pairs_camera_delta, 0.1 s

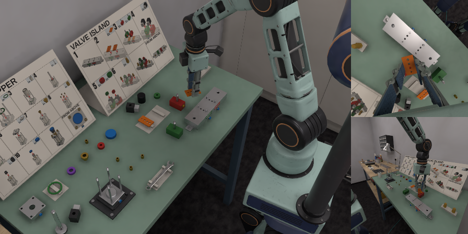R 64 -105 1431, 0 66 75, 33 71 -62, 29. Base. Camera 1115, 0 -66 -75

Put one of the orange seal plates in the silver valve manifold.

position x=+35 y=+1 z=+11 rotation rx=-0.1 ry=+17.9 rz=+20.2 grip=-8 | base forward=+0 left=+0 turn_left=+0.0
